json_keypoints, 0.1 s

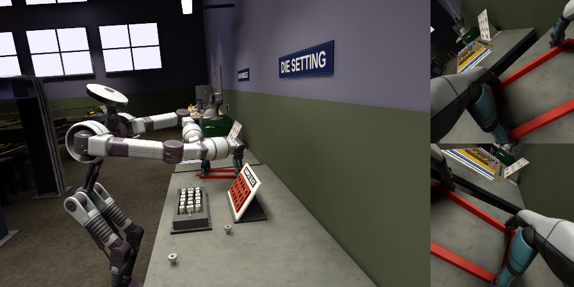R 849 296 872, 0 0 -100, 3 100 0, 119, tips 21 -29 144, 30 140 149, 6 138 151. L 614 303 872, 0 0 -100, -2 -100 0, 119, tips 22 29 144, 30 -140 149, 6 -139 151. Base. Camera 1044 -1515 1497, -18 96 -22, 98 17 -8
{"right": {"points": [849.0, 295.9, 991.7, 847.4, 226.9, 871.4, 851.1, 365.9, 872.0], "thumb": [21.2, -28.8, 143.7], "index": [29.9, 139.7, 148.6], "middle": [5.6, 138.3, 150.9]}, "left": {"points": [614.0, 303.1, 991.6, 612.5, 233.3, 871.8, 615.1, 372.2, 871.4], "thumb": [22.0, 28.7, 144.0], "index": [30.1, -140.1, 148.5], "middle": [5.7, -138.8, 150.8]}, "base": [0.0, 0.0, 0.000]}

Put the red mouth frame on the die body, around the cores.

{"right": {"points": [849.4, 295.9, 989.3, 847.8, 226.9, 869.0, 851.6, 365.9, 869.6], "thumb": [22.2, -27.8, 143.7], "index": [29.9, 134.7, 149.6], "middle": [5.6, 136.3, 149.9]}, "left": {"points": [614.0, 303.0, 989.6, 612.5, 233.3, 869.7, 615.1, 372.3, 869.5], "thumb": [21.0, 28.7, 143.0], "index": [30.1, -133.1, 150.5], "middle": [5.7, -136.8, 149.8]}}
